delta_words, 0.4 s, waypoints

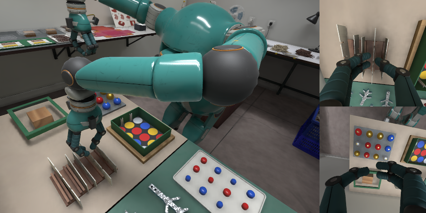R -278 239 655, 0 100 0, 87 0 -50, 13, tips 0 -15 130, 12 15 130, -12 15 130. L -173 402 328, -6 100 -5, 67 7 74, 8, tips 0 13 145, 12 -12 147, -12 -12 147. Base. Camera 478, 6 58 82, 100 -10 0

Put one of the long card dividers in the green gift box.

R right 0 close 1t500500500i500500500m500500500 L right 1 down 28 tipaway 0 open 1t500500500i500500500m500500500 B500500500
